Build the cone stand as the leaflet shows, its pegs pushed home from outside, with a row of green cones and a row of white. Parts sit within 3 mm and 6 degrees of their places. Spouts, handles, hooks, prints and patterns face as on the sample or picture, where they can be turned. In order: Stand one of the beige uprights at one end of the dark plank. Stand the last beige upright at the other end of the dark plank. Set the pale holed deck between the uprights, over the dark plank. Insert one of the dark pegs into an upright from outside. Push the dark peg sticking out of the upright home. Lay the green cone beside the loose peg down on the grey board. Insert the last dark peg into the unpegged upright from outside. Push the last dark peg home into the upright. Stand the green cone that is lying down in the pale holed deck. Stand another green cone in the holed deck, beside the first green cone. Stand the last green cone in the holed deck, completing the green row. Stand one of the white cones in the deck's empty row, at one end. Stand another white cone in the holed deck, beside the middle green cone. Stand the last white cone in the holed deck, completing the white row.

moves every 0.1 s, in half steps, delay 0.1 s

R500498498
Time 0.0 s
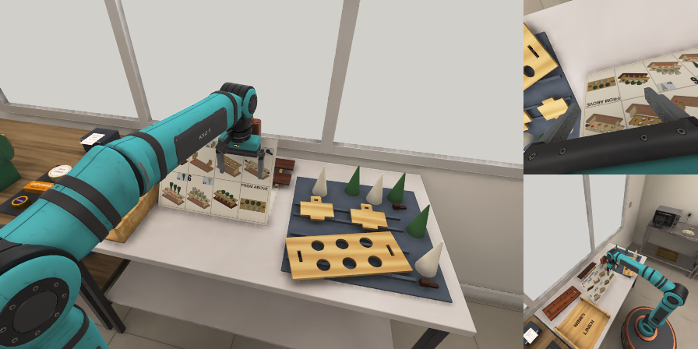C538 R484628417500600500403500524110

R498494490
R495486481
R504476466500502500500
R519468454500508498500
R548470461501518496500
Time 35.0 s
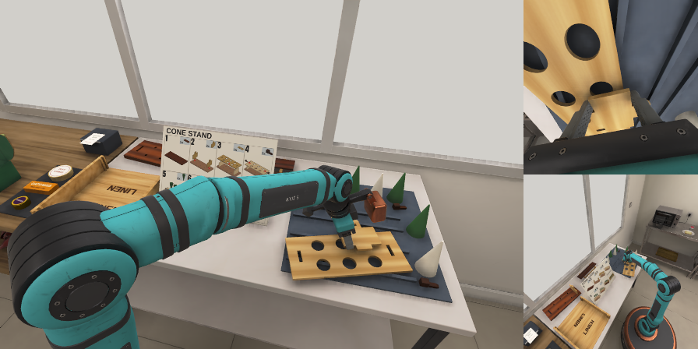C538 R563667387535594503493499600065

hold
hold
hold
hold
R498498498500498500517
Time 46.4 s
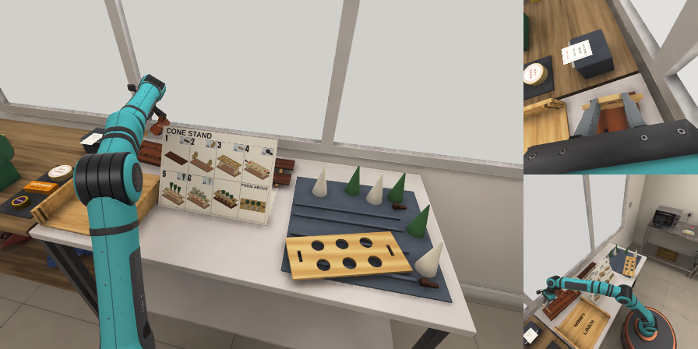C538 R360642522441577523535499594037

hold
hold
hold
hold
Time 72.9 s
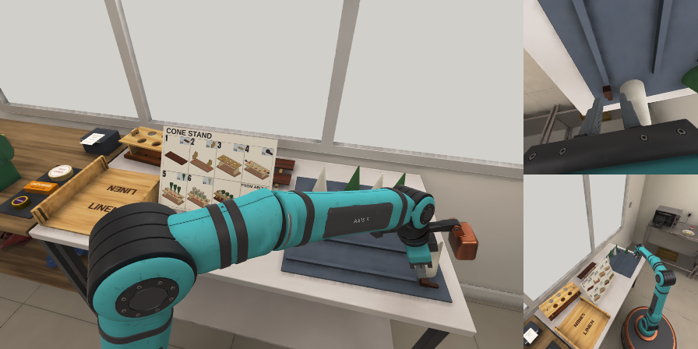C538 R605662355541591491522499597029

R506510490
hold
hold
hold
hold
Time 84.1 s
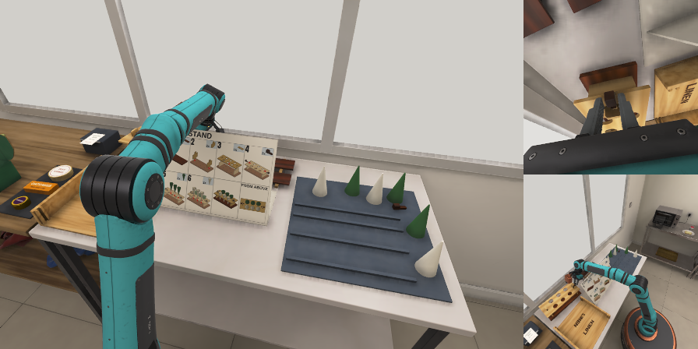C538 R431649494461591515465500406025

R501480497481534497500
R501486497476542495500
R501490497475544494500
R499492498475546493539
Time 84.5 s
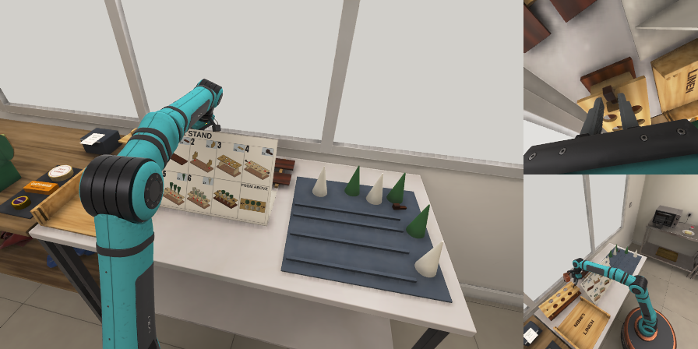C538 R431646494465593513449492414025

R499492498477546494500
R497494500478546491500
R496494498478546493500
R496496499479548493500
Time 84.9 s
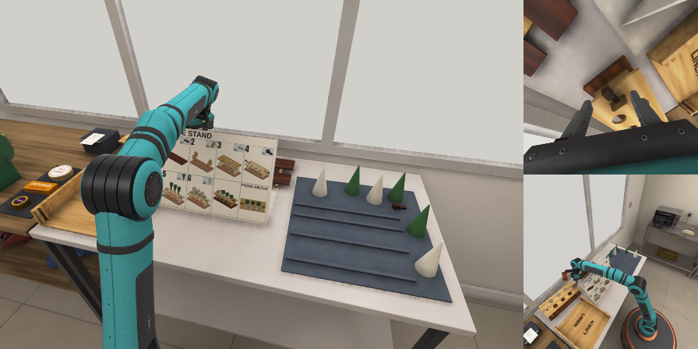C538 R431645494471595508428484433064

R497494500480548492500
R497496500482548491500
R497496498481548489500
R496496500483548490500
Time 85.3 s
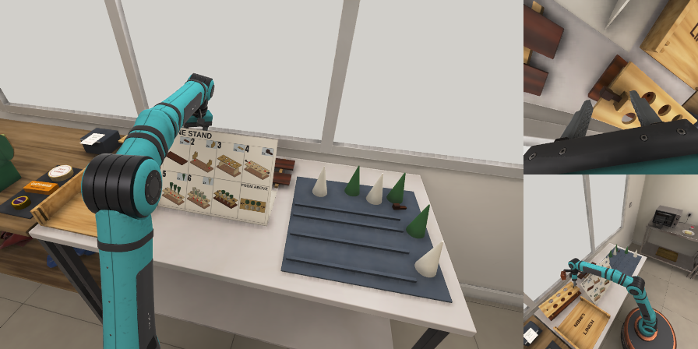C538 R430645495477597504412481456064

R496494498483548489500
R496494498483548489500
R498496499485548489500
R498496499485548488500
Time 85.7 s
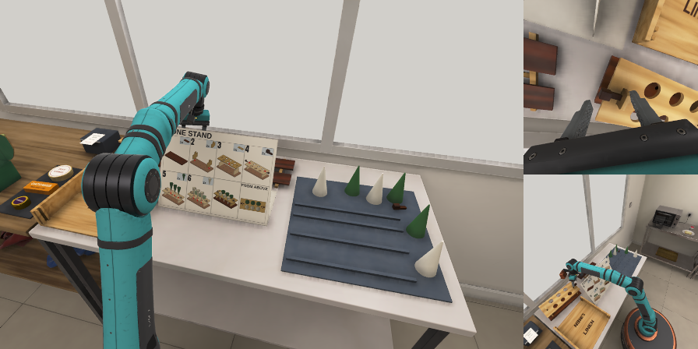C538 R430645495484599500403484481064

R498496500486548487500
R496496500488548486500
R496496500487548485500
R496494500488548486500
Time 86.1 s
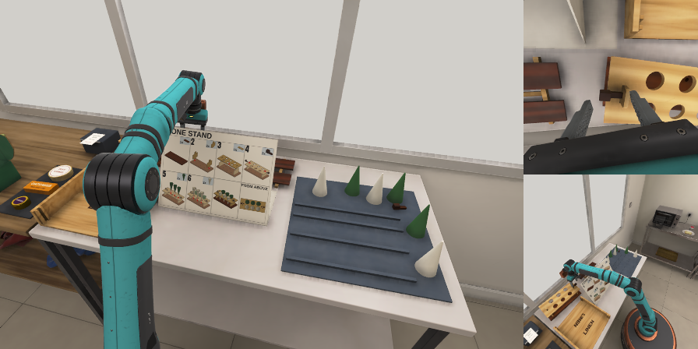C538 R429645495490599496401490508064

R496494500489544487500
R496496499492540489500
R496496499494530491500
R496496499496522493500
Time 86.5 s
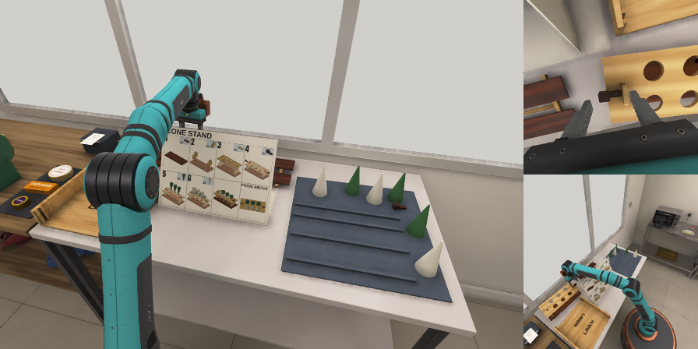C538 R428644495495600493404497528064

hold
hold
R499496498
hold
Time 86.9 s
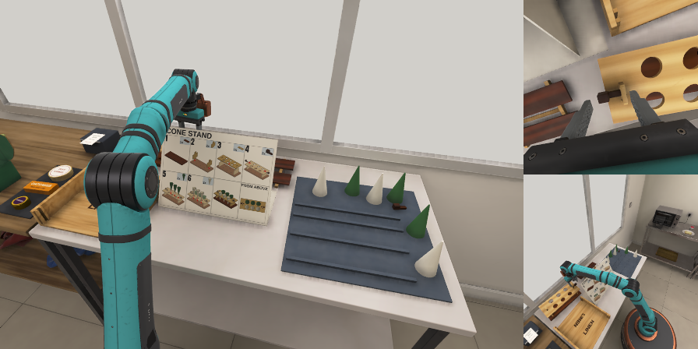C538 R428644495497600492406500535064

hold
R499504498
R499510498500502500500
R499518498499502498500
R499522498
R501524497
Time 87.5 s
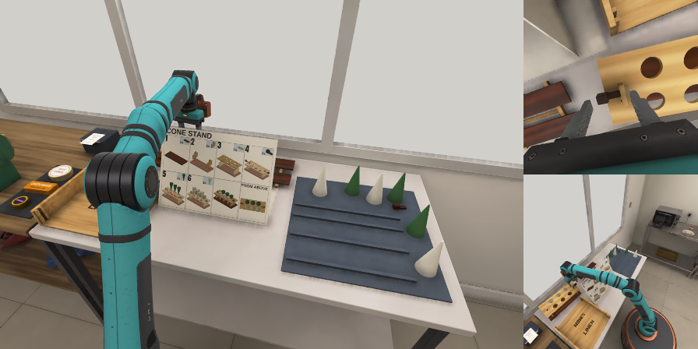C538 R428646495497600492406500535064

R501520497499500498494
R501514497500500500500
R502508499501500502477
R498502501501500504500
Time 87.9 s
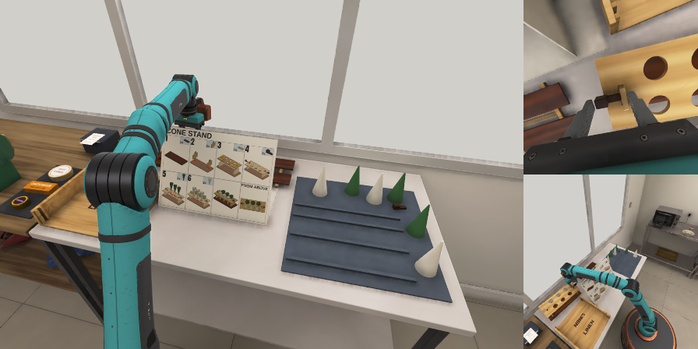C538 R427649495498600491407501536058

R494502502501500504483
R489502504
R486502503501500502482
R486502503500500500500
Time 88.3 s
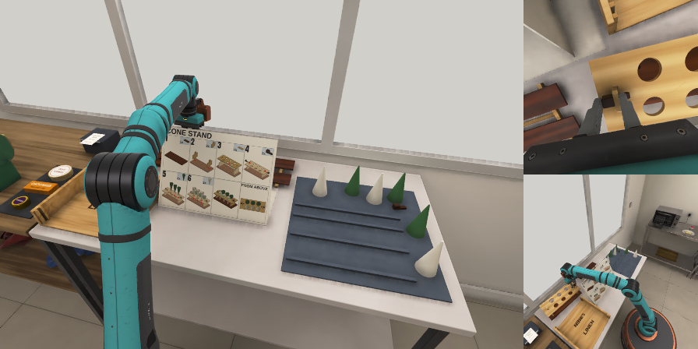C538 R427649496496600492407499536029

hold
hold
hold
R497500499500500500500
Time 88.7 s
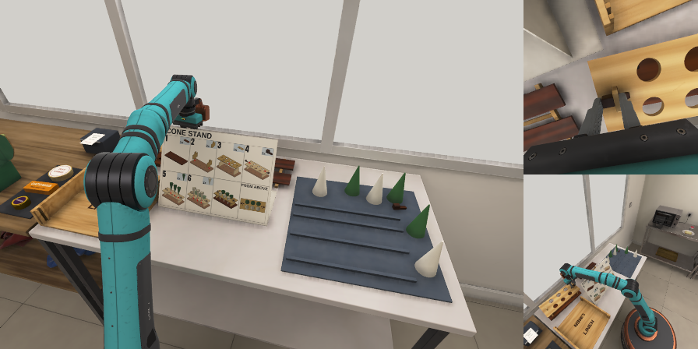C538 R425650496497600492407500536029

hold
hold
hold
hold
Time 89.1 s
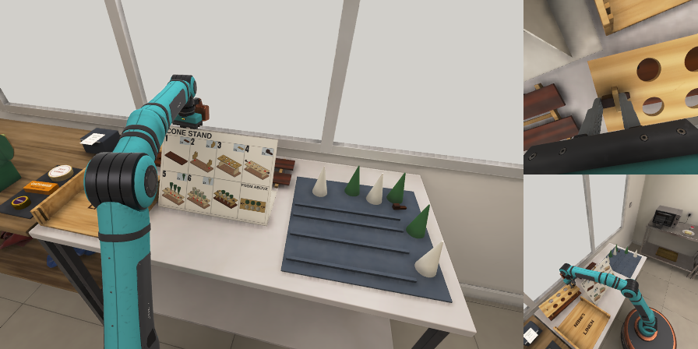C538 R425649497497600492407500536029

hold
R499502498500500500513
hold
hold
R501496497
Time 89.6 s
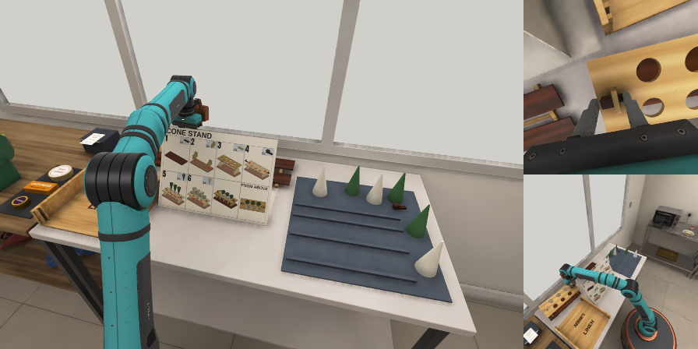C538 R425650497497600492407500536042

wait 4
R503496497
hold
hold
R501482497
R505466496
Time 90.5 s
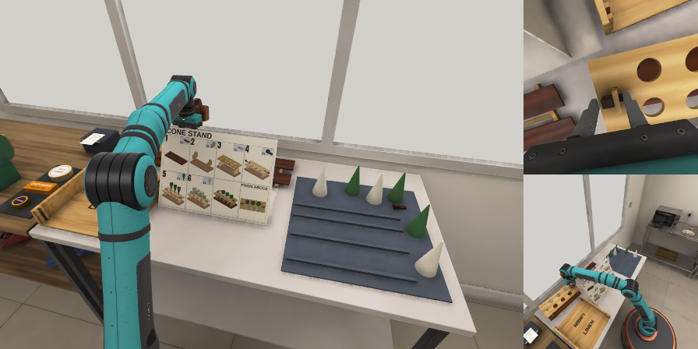C538 R425650497497600492407500536042

R525442488502500499500
R552426478504500499500
R584416468506502498500
R607416460509502495497
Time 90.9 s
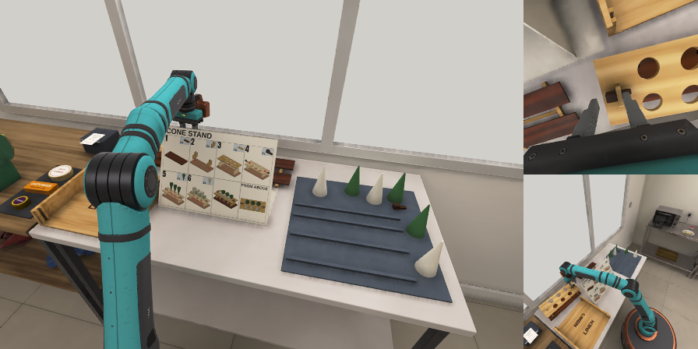C538 R427644496497600492407500536042

R620420456514504491500
R628422453517504487500
R632428453522504485500
R636434452524504484500
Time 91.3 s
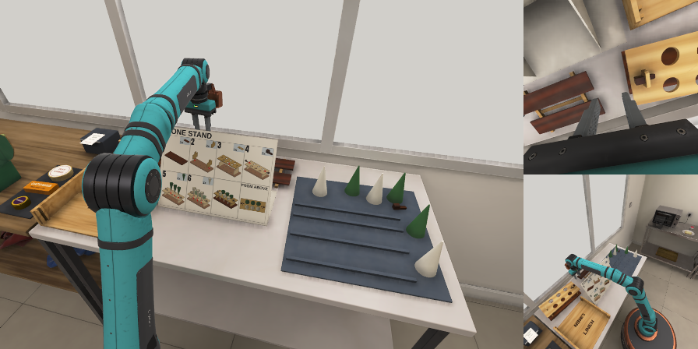C538 R444632490501600498407501537039

R640444452526504483500
R642450452527504482500
R644458450527504482500
R644464450527504482500
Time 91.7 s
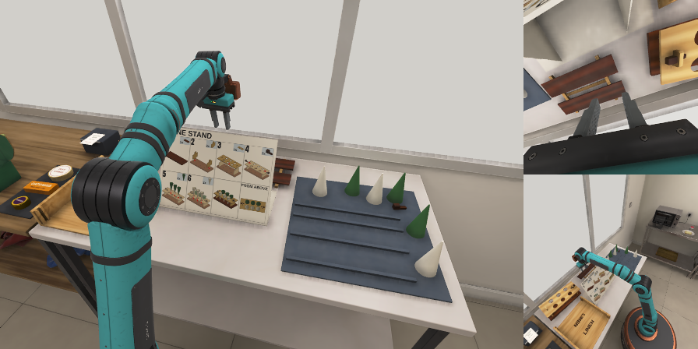C538 R465623483509599511408504540039

R646468448527506482500
R646472449527506483500
R646476449529506482500
R648478448529504482500
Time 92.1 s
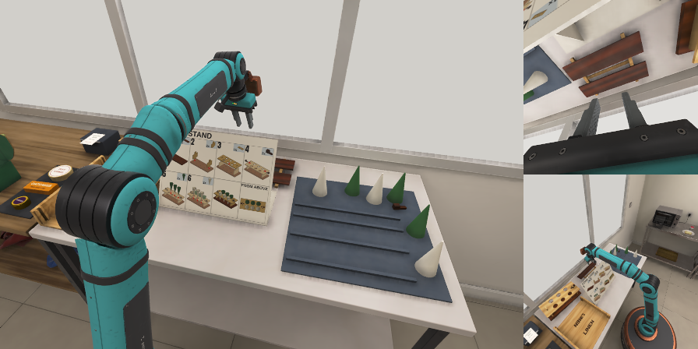C538 R487618475518595524410506543039

R649482448529504481500
R648484447528504484500
R647486448527504483500
R647486449528504485500
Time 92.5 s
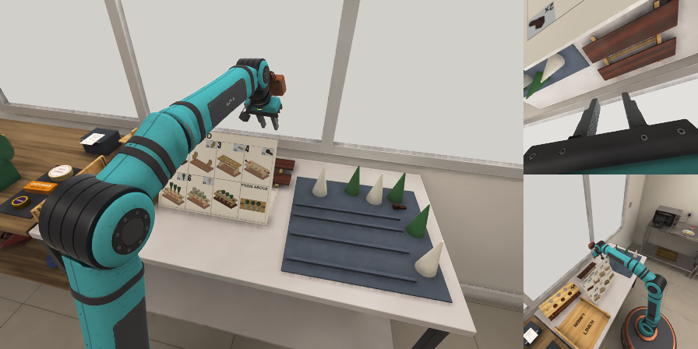C538 R510615468526589537411507546039

R645488448530504484500
R647490448530504484500
R645490448530504483500
R647490447529504483500
